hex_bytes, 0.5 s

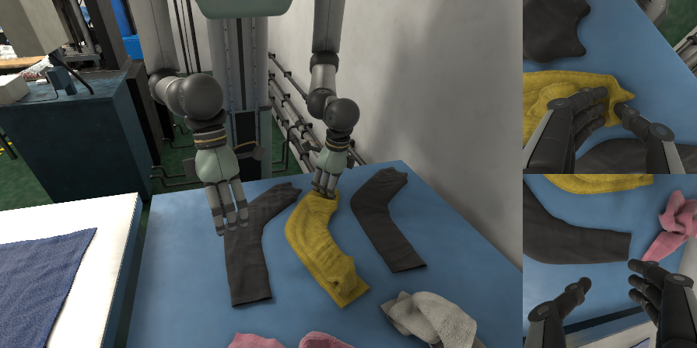R -75 397 365, 14 93 -35, 33 -37 -87, 50, tips 0 -35 145, 23 32 146, 0 33 147, -23 33 146. L 185 520 583, -1 100 0, 65 0 76, 9, tips 0 14 145, 23 -12 146, 0 -13 146, -23 -12 146. Base. Camera 1378, -1 62 78, 100 2 0

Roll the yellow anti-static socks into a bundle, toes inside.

8008008008008008009A88008008008008008008008008008008008008037D8804800800800FF88007BA7FE800845808800830807800850807800800800
